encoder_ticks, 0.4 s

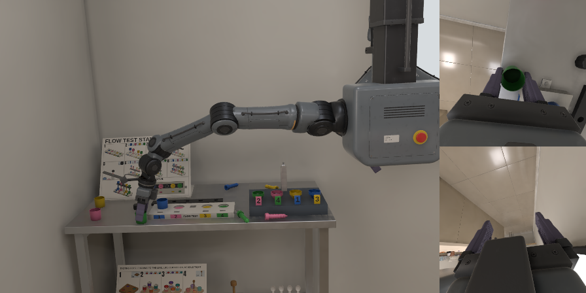R joints 127 -20 -108 117 -72 46 134, 214 -22 146, -11 -57 -81, 98 -18 0, 94. L joints 44 100 -90 48 -46 24 -41, 111 924 29, 2 25 -97, 100 -9 0, 44. Torso joints 397. Camera -1440 618 606, 98 -1 -20, -2 -100 -5
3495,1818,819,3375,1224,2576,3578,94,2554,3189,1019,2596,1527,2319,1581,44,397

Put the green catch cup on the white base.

3495,1818,819,3375,1224,2576,3578,94,2549,3221,1062,2634,1494,2299,1564,37,397
